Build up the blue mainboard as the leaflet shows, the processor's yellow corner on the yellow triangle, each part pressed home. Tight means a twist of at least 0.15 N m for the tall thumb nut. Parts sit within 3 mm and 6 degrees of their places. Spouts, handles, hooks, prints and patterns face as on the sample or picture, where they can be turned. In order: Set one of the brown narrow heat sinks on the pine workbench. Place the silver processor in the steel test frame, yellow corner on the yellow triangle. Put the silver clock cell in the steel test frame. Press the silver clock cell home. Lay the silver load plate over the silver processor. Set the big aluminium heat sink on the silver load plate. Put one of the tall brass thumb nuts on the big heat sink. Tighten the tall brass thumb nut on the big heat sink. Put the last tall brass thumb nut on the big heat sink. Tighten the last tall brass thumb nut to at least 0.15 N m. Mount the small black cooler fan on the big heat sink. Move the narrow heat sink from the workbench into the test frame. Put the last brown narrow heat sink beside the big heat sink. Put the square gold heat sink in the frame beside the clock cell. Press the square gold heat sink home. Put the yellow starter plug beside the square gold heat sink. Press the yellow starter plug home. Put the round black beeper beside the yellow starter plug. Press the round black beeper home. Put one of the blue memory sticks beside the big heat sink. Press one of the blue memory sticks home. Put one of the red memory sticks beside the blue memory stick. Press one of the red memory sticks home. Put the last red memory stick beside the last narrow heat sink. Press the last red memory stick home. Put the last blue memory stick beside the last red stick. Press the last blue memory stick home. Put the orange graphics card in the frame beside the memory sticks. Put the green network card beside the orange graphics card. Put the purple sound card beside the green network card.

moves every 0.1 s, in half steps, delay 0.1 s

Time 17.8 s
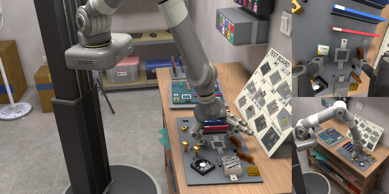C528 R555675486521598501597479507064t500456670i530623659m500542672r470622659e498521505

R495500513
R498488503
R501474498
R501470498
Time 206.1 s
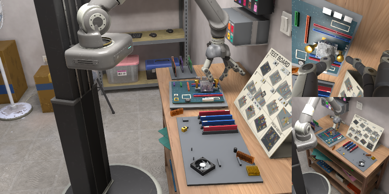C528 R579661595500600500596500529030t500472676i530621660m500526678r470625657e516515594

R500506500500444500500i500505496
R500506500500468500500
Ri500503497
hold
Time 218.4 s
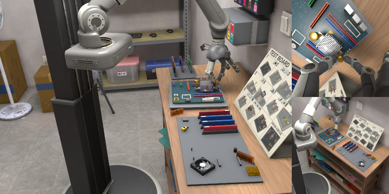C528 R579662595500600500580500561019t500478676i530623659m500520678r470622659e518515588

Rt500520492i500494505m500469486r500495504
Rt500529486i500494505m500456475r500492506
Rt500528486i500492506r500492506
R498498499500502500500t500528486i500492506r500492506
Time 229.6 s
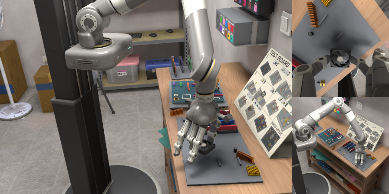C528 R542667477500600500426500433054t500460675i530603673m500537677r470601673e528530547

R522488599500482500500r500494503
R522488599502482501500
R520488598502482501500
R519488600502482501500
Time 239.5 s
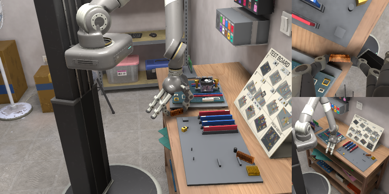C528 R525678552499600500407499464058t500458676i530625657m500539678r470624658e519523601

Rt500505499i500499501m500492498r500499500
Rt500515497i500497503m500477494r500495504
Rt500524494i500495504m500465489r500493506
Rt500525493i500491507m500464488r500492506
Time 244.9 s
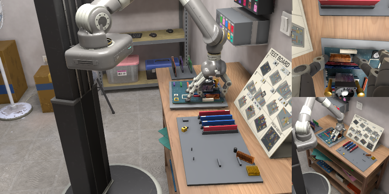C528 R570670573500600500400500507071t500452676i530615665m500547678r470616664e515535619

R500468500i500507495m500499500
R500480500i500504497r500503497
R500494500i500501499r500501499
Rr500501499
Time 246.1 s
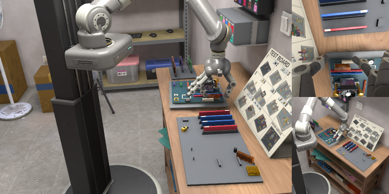C528 R571664555500600500402500518071t500452676i530623659m500546678r470622659e518531611

R504496395500518500500
R504494395500520500500
R505496394498520499500
R505496394498520499500
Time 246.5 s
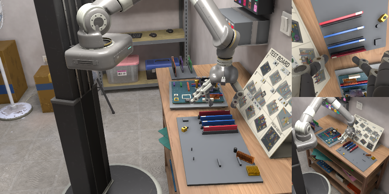C528 R572663531499600501405499533071t500452676i530623659m500546678r470622659e526534598

R504496395500520500500
R504496395501518498500
R504496395499518497500
R504494395498520499500
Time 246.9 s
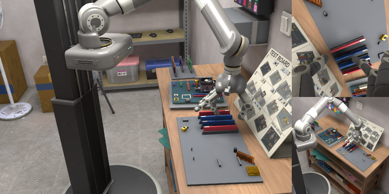C528 R573662508500600501411499546071t500452676i530623659m500546678r470622659e533539582

R506494396498520499500
R506496396498520499500
R504498395500518500500
R505498398500518500500
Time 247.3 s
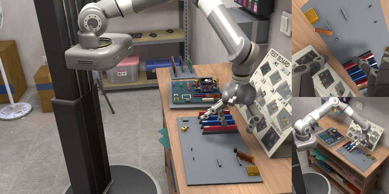C528 R574661484499600500420499559071t500452676i530623659m500546678r470622659e536545565

R505500405498518499500
R504506419499516497500
R502518445499510497500
R500526472498504499500
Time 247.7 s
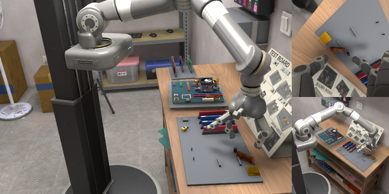C528 R575663463500600501428499570071t500452676i530623659m500546678r470622659e536555545

R500518493
hold
hold
hold
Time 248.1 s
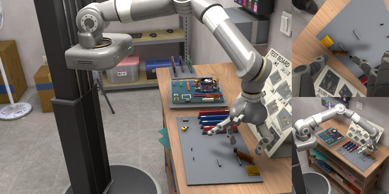C528 R575665462500600500428500570071t500452676i530623659m500546678r470622659e536557544

R502514501e503514502
R502528501498502499500e505522503
R502538501e504522498
R502538501e502522497
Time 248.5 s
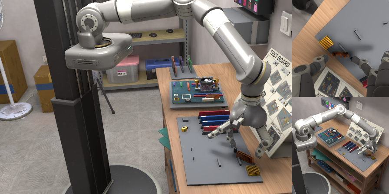C528 R575669463500600500429500570071t500452676i530623659m500546678r470622659e537559545

R498530499e502520497
R500518500e501512498
Re501506498
hold
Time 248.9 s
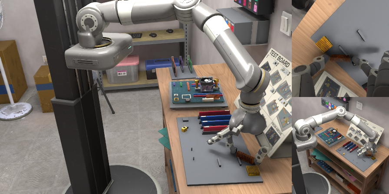C528 R576675463500600500429500570071t500452676i530623659m500546678r470622659e537563544

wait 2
Rt500508500i500502498m500492500r500503498
Rt500512500m500488500
Rt500503500m500498500
Rt500507499i500501499m500491498r500499501
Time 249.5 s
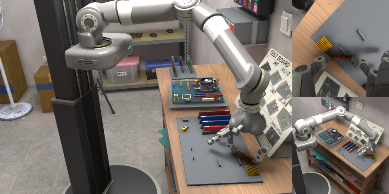C528 R576675463500600499429501570060t500457676i530622659m500540678r470623658e537563544

Rt500514497i500498501m500477494r500493506
Rt500523494i500495504m500464489
R499490502t500524494i500493506m500465489r500492506
R499472502t500526493i500494504m500464488r500492506
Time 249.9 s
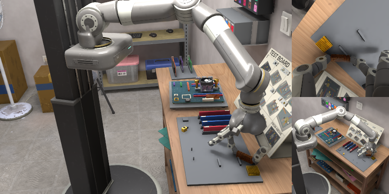C528 R576675463500600499429501570054t500460676i530617664m500537677r470619662e537563544

R499456509i500496503r500492506
R500448523500498500500i500496503r500492505
R499452544500494500500i500494504r500492505
R499464567502490501500i500497502r500492505
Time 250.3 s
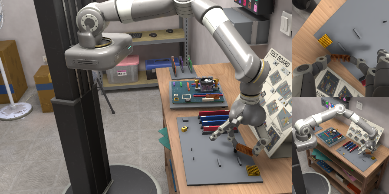C528 R575667465501600499428501570054t500460675i530611668m500537677r470610668e537557548

R497476587502488501500r500492505
R498484597500488500500i500499500r500493504
R499490602499486502500
R498492604501486503500
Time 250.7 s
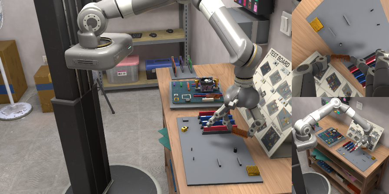C528 R575660483501600499423502564054t500460675i530607671m500537677r470601674e537546563

R498492604502488501500i500495502r500498500e485474580
R497492603502488501500i500494503
R497492603501486503500i500494503r500498501
R498492604501486503500i500494503r500497501
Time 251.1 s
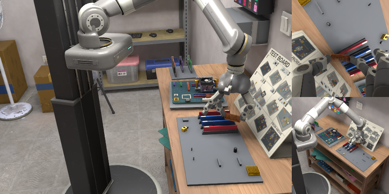C528 R574659506501600499417501555053t500460675i530602673m500537677r470597675e533540582

R499492602502486501500
R499490602502486501500
R497492603500486500500
R497492603500486500500
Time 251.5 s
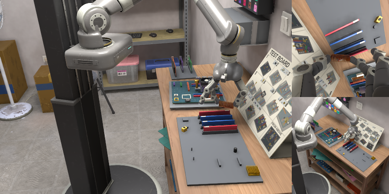C528 R574657529501600500411501546053t500460675i530596676m500537677r470594676e526534597

R498492604502488501500
R499492602502488501500
R498492601502486501500
R498490604500486500500
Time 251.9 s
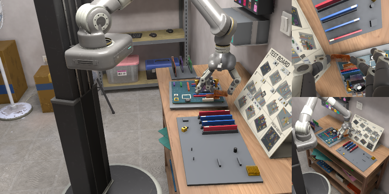C528 R574655553501600500407501537053t500460675i530596676m500537677r470594676e517530612

R498492604500486500500
R497492603501486503500
R498492601501486503500
R499492602500486500500
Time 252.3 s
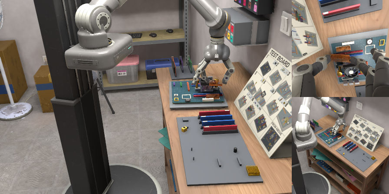C528 R573653576500600500403500526053t500460675i530596676m500537677r470594676e507527623

R498492604501486498500e457504544
R498492604503488499500
R499502599502488501500
R497516594500486500500
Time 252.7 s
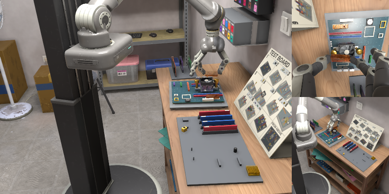C528 R573651599501600500401501516053t500460675i530596676m500537677r470594676e497528633

R498536581500488500500
R498558557
R500566531502496501500
R501554510
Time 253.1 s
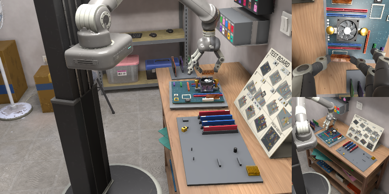C528 R572659617500600500400500508053t500460675i530596676m500537677r470594676e494535639

R500532500
R498512499
R499502497
hold
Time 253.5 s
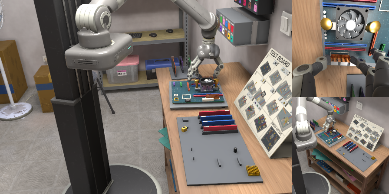C528 R573668619500600500400500507053t500460675i530596676m500537677r470594676e496539640

hold
hold
R501504498499500497500t500530491i500499500m500458484r500501500
R503510499500500496500t500537486m500447476
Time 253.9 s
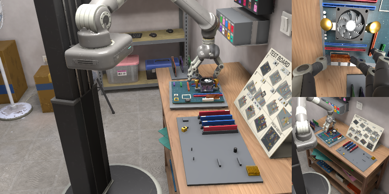C528 R573668618500600500400500507053t500460675i530596676m500537677r470594676e496539640

R500512500t500538486m500446475
R501512498t500539485m500445474
R500514500
R500516500
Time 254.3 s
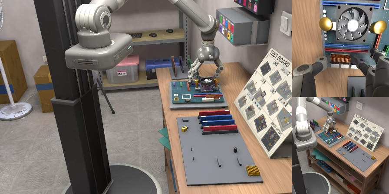C528 R573671618502600500400502507053t500461675i530595676m500537677r470595676e497541640

R497522501
R497530501
R497534501
R497538501
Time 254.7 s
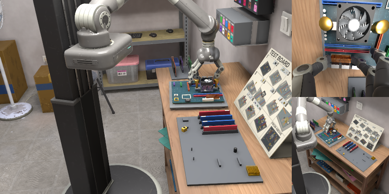C528 R573671618502600501400502507052t500462675i530595676m500538677r470595676e498542640

R496540500
R496536500
R495526501
R495516501
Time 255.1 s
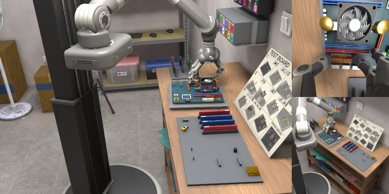C528 R574671618501600501400501507052t500463674i530596675m500539676r470595676e498542640

R496514500
hold
hold
R496508500t500519495m500469491
R496500500t500501500m500499501
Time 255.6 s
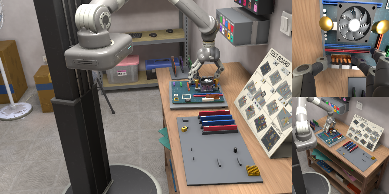C528 R573671618501600501400501507053t500463674i530595676m500538677r470595676e498542640

Rt500499500m500501501
Rt500498500m500503500
Rt500498500m500503500
R497500501t500494500i500508496m500505500r500508496
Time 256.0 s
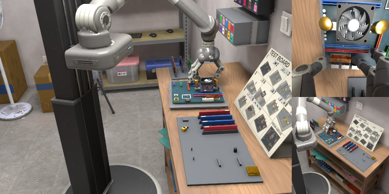C528 R573671618502600500400502507059t500459675i530595676m500541677r470595676e497541640

Rt500493500i500516491r500517491
R500498500t500493501i500514492r500517490
R500486500t500497501i500520486r500516489
R500474500i500516489r500514489
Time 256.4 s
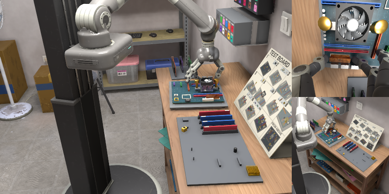C528 R573671618502600500400502507069t500452675i530609668m500545678r470611668e497541640

R500470500r500511491
R501474498i500505496r500507494
R501484498i500501499r500504497
R500494500i500501499
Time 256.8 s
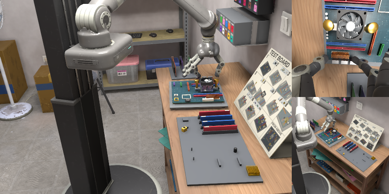C528 R573665618502600500400502507070t500452676i530623659m500545678r470623658e495537640

Ri500504497
hold
R500498500t500504500i500502498m500496500
R499482497t500512500m500489500
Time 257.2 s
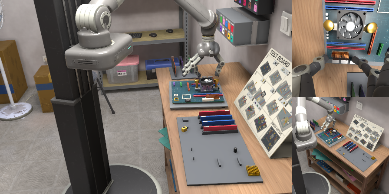C528 R573664618502600500400502507070t500452676i530625657m500545678r470625657e495537640

R500462488500496500500t500503500i500499501m500495500
R500452461500490500500t500515497i500495505m500478495r500495504
R502454431500484500500t500505500i500499500m500496500r500500499
R504472412500478500500i500501499r500501499
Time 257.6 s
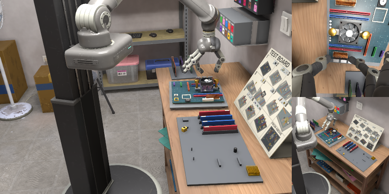C528 R573656612502600500400502501045t500462675i530623659m500530676r470622659e494531637

R503490402500474500500t500509499i500500499m500489499r500501500
R503500397500472500500t500500501i500502499m500502501r500501499
R503504394499472502500
R502506396499474502500r500501499e545492445
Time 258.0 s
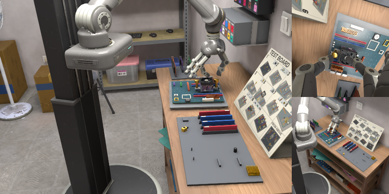C528 R574654590502600501402502481037t500467675i530624657m500527677r470623658e502523626

R502506396500474500500m500504501e542494441
R502504396500472500500
R503504394500472500500
R503504394500474500500
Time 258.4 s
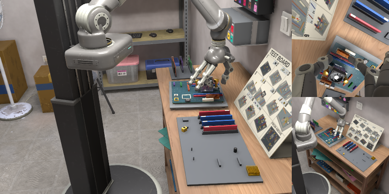C528 R574655567501600501408502460045t500465676i530625657m500533678r470625656e512521612

R502506396497474501500
R503506397497474501500
R503504397500474500500
R503504394500472500500
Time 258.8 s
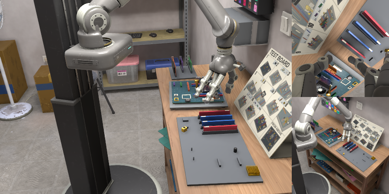C528 R575656544500600501419501442046t500464676i530625657m500533678r470625657e520521595

R503504394500472500500
R502506396500474500500
R502506396498474499500
R502504396498474499500
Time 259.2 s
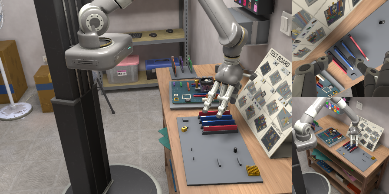C528 R576658517500600501435501424046t500464676i530625657m500533678r470625657e526524573

R502504396498474499500
R503506397500474500500
R503506397500472500500
R502504396499472497500
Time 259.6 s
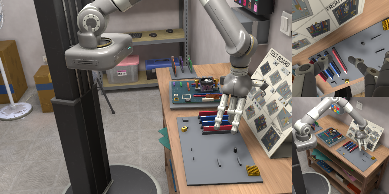C528 R576659497499600501450500413046t500464676i530625657m500533678r470625657e529528559

R502504396499474497500
R502504396498474499500
R504506395498474499500
R503506397500474500500
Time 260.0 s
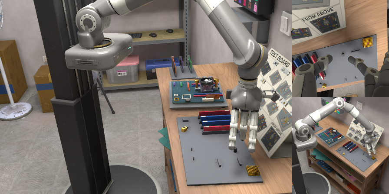C528 R577660473500600500470500405046t500464676i530625657m500533678r470625657e529534541

R501506401500474500500
R502510408498476499500
R503516420499480497500
R501524447499486497500
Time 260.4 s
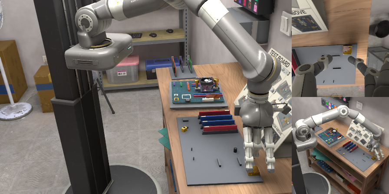C528 R577662452499600501490500401046t500464676i530625657m500533678r470625657e526546524

R500528472498494499500
R501518494
hold
hold
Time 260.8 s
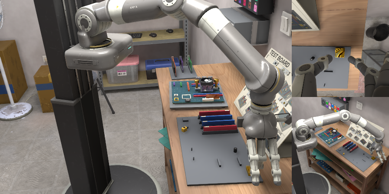C528 R577666446500600500494500400046t500464676i530625657m500533678r470625657e525553517

hold
R500514500
R501528498
R499536497
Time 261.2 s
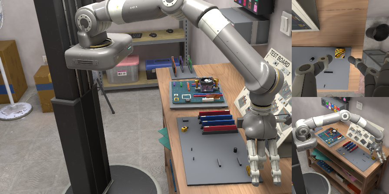C528 R577669446500600500494500400046t500464676i530625657m500533678r470625657e525554517

R501536498e503526502
R499530502
R501518503
R500508500
